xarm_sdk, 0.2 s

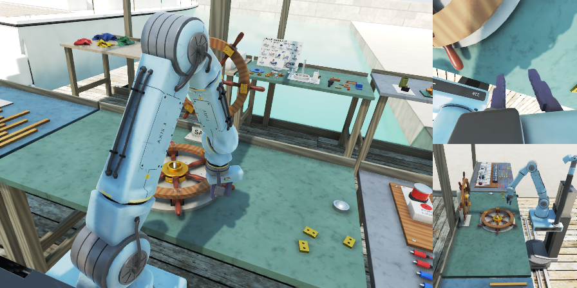R 420 -85 96, 1 0 -100, 60 -80 0, 37. Base. Camera -251 -288 651, 84 26 -48, 34 -94 8
arm.set_servo_cartesian([420.1, -84.9, 95.7, 180.0, -0.4, 37.0])
arm.set_gripper_position(435)
base.move(0.0, 0.0, 0.0)

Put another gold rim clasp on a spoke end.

arm.set_servo_cartesian([417.4, -150.1, 95.7, 180.0, -0.4, 31.0])
base.move(0.0, -0.1, 0.0)
